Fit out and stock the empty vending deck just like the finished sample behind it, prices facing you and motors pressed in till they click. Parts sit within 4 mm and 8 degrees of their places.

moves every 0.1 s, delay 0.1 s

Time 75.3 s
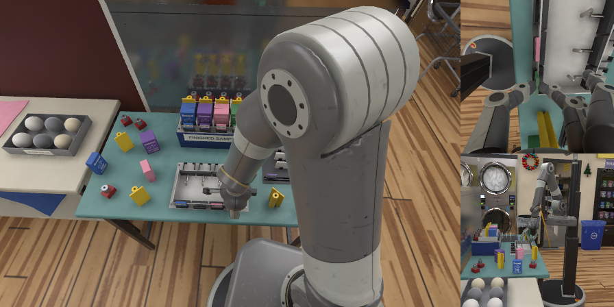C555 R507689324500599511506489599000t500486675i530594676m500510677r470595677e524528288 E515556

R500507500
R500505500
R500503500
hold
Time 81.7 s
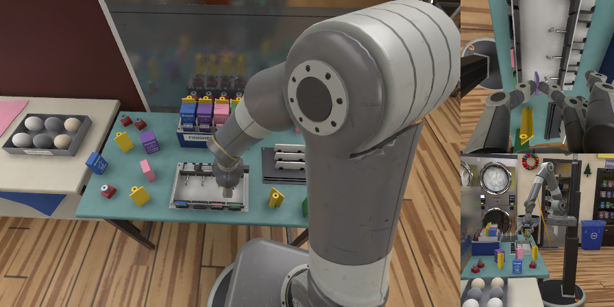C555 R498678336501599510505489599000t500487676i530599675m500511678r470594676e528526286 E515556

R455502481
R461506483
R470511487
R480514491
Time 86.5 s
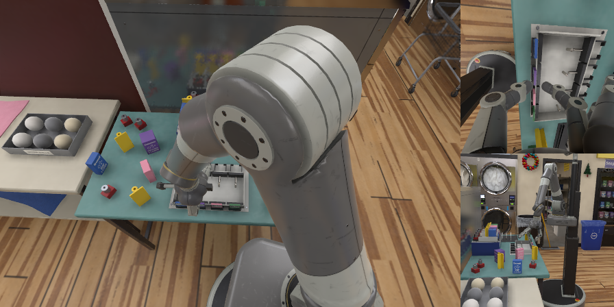C555 R473682325500599513506487599017t500479676i530625657m500519679r470623659e513529283 E515556

Rt500440502i500471518m500558501r500474516
Rt500446496i500474514m500550497r500482510
Rt500463493m500536493
Rt500479493m500518495
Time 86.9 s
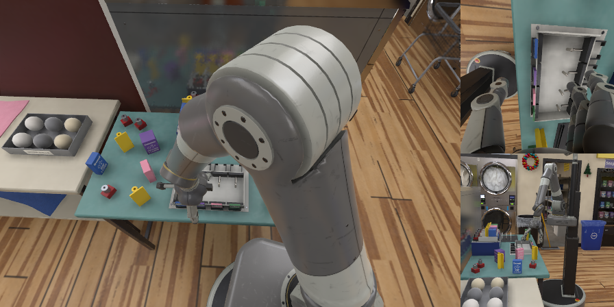C555 R473682325500599513506487599134t500421681i530595676m500579682r470592679e513529283 E515556

Rt500489496r500504497
Rr500505496
R496499501t500506499i500491501m500491500r500493498
R488497502500501500500t500512500i500487501m500488500r500490498
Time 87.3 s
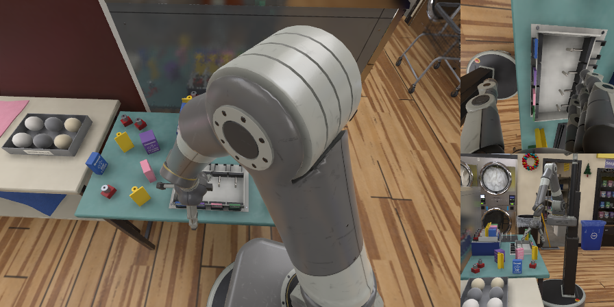C555 R473682325500599513506487599152t500407676i530590678m500591678r470589681e513529283 E515556

R478494503499503501500i500488500m500489499r500490497e497503504
R470492504499504501500t500509499i500490499m500490499r500496497e495505505
R463491507499504502500t500508499i500490499m500489499r500493498e489507504
R456490507499505502500t500507499i500489500m500488500r500490499e485509505
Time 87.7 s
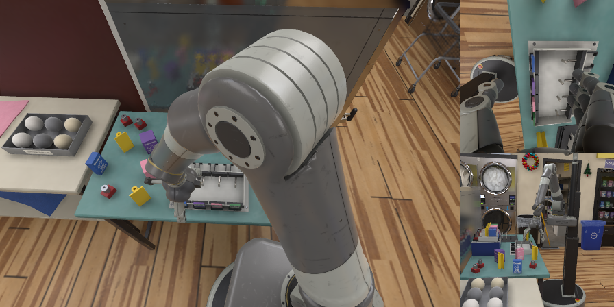C555 R464679327500599512509488599134t500419677i530576678m500577678r470578679e512531284 E515556

R451488508499506502500t500507500i500488500m500488500r500489500
R450488509499506503500t500507500i500488500m500487500r500488500
R450488509500506503500t500508500i500488500m500488500r500488500
R450487509500506503500t500508500i500488500m500488500r500488500
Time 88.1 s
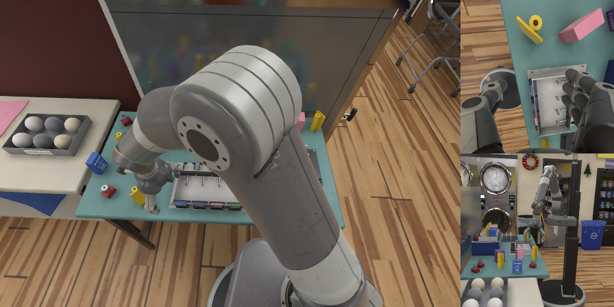C555 R441674331497599510520490598108t500428676i530560678m500560678r470564678e504535286 E515556

R448489508499506503500t500509499i500488500m500487500r500488500
R449492509499506503500t500510500i500488500m500488500r500488500
R449497509500506503500t500510500i500488500m500488500r500488500
R449503509500506503500t500511500i500488500m500489500r500488500
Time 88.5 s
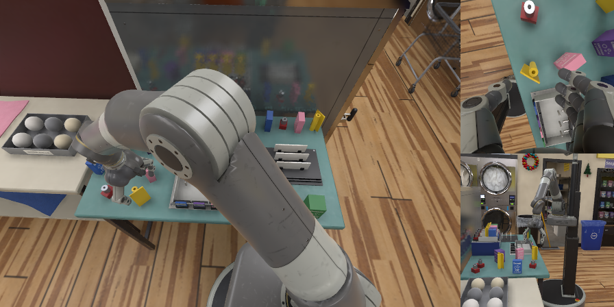C555 R421670334495599509528492596087t500437676i530548678m500547678r470551678e494543288 E515556

R449509508500506503500t500511500i500495500m500495500r500489500
R450514508500506503500t500510500i500495500m500496500r500495500
R454516508500505503500t500512500m500498500r500495500
R459516507500504503500t500512500
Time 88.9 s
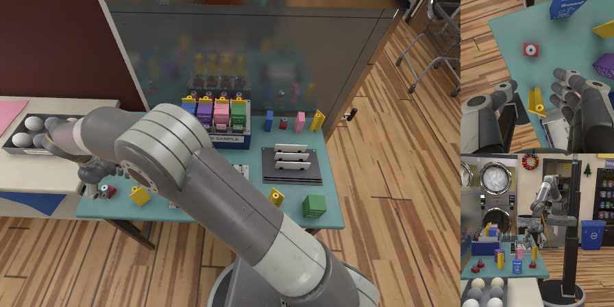C555 R396674338493599509538494592065t500449676i530538678m500538678r470539678e481558291 E515556

R466515507501504503500t500501500r500499500
R473514505501503503500t500503499i500497499m500497499r500496499
R482513503t500501500i500499500m500500501r500499500
R493513502500501502500t500506499i500498500m500498500r500498500
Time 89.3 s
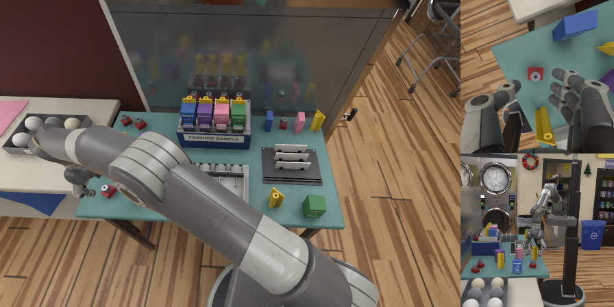C555 R383680340491599509543495590058t500455676i530536678m500537678r470537678e471574293 E515556

R499510501t500510499i500496500m500497500r500497500
R501506500t500501500i500501500m500500499r500501500
Rt500504500i500499500m500499500r500499500
R500500500t500499500i500503500m500502500r500502500
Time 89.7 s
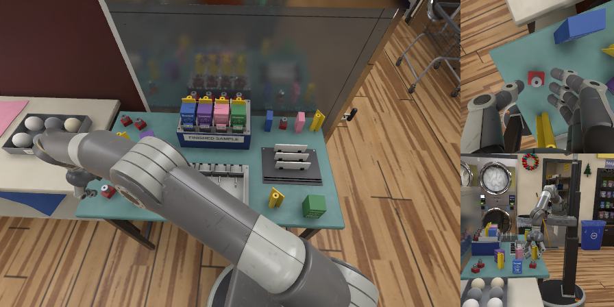C555 R381685341489599509544496590049t500462675i530534678m500535678r470535678e470578293 E515556

hold
hold
R501504500t500508500i500491500m500492500r500491500
R501509500501499500500t500511500i500488500m500489500r500488500
R501513500t500511500i500488500m500489500r500488500
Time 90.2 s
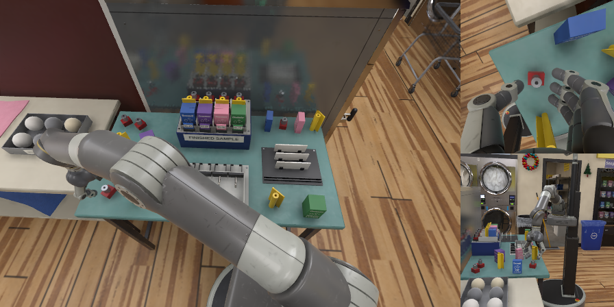C555 R381685341489599510544496590049t500462675i530535678m500535678r470535678e470578293 E515556

R500515500t500511500i500489500m500489500r500489500
R501515500t500509500i500495500m500496500r500495500
R501513500t500504500i500495500m500496500r500496500
R500508500t500501500i500499500m500499500r500499500
